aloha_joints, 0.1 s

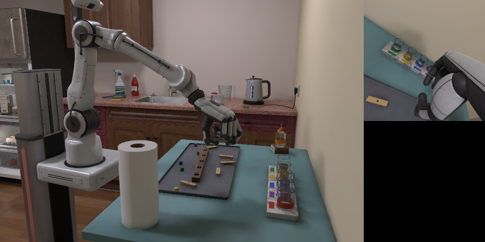R joints -5 4 115 -12 23 3, 651 65 148, 8 0 -100, 100 3 8, 11, tips 24 42 155, 25 88 157, 9 61 105, -14 57 93, -30 56 84. Torso joints 484. Base. Camera 938 -971 486, -39 89 -22, 92 40 0
[-0.089, 0.063, 2.011, -0.217, 0.401, 0.049, 0.08, 0.024, 0.042, 0.155, 0.025, 0.088, 0.157, 0.009, 0.061, 0.105, -0.014, 0.057, 0.093, -0.030, 0.056, 0.084, 0.484, 0.000, 0.000, 0.000]

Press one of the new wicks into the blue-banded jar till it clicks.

[-0.133, -0.023, 2.097, -0.257, 0.405, 0.098, 0.08, 0.024, 0.042, 0.153, 0.026, 0.084, 0.155, 0.009, 0.062, 0.104, -0.014, 0.057, 0.093, -0.030, 0.056, 0.084, 0.484, 0.000, 0.000, 0.000]
